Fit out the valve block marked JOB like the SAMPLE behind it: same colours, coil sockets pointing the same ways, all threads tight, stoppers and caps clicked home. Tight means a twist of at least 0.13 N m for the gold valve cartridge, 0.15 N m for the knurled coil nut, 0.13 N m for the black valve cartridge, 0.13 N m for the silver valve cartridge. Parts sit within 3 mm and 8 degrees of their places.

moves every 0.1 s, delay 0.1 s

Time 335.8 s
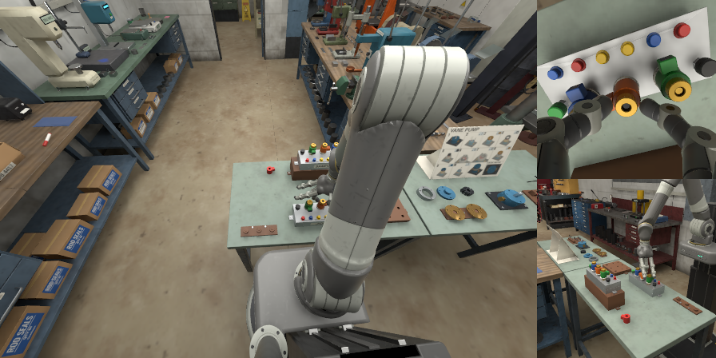C554 R564682354500600500405500530029t500472676i530623659m500525678r470624658e542529307

R500500500500504500500t500505500m500495500
R500500500500507500500t500502500i500502498m500496499
R500500500500517500500t500506498i500499500m500490496r500495504
R500500500500529500500t500510496i500496503m500483493r500493506
R500500500500541500500t500511496i500493505m500482493r500493506
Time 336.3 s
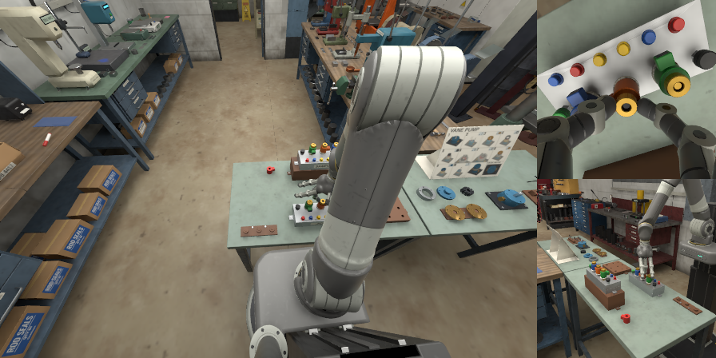C554 R564682355500600500410500544022t500476676i530621660m500521678r470624658e541529308

R500500500500550500500t500512496i500494504m500481493r500492506e485502504
R500499500500553500500i500496503r500492506
R500499500500554500500r500492506
R500500500500555500500i500501499r500492505
R500500500500554500500r500492505e481504506
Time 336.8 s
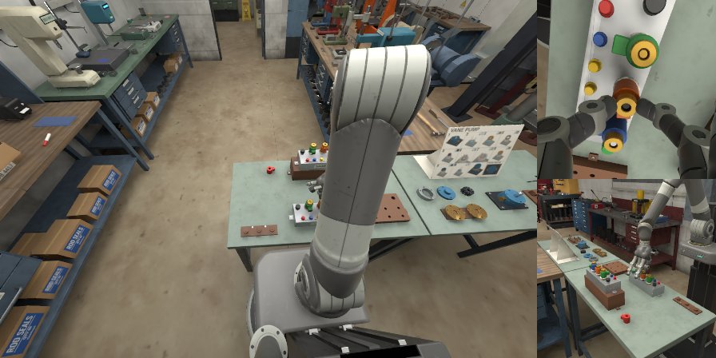C554 R564682354500600500482500598020t500477676i530608671m500520678r470612667e534530310

R500499499500554500500r500492505
R500499499500554500500r500492504
R500500500500553500500
R500500500500552500500e477507508
R500500500500542500500i500504497r500496502
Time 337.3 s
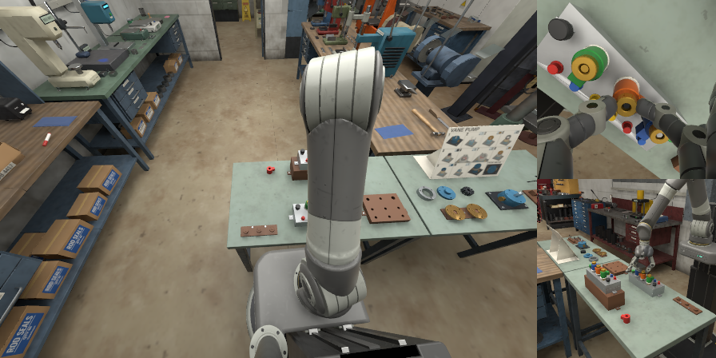C554 R564682354500600500576500564020t500477676i530603673m500520678r470599674e524532313

R500499500500530500500
R500499500500516500500
hold
hold
Rt500509497i500505497m500486495
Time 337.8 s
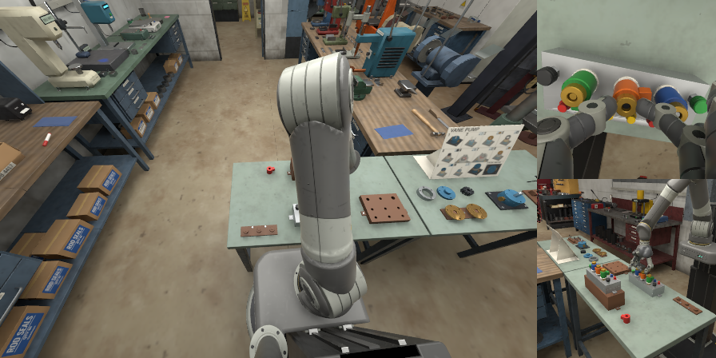C554 R564682355500600500598500521020t500477676i530601674m500520678r470595676e517535316

R500500500500498500500t500503499i500502499m500495499
R500500500500495500500t500499500i500501500m500501500
R500499500500490500500t500498500m500502500
R500500500500479500500t500497500m500503500
R500500500500468500500t500496500i500498501m500503500
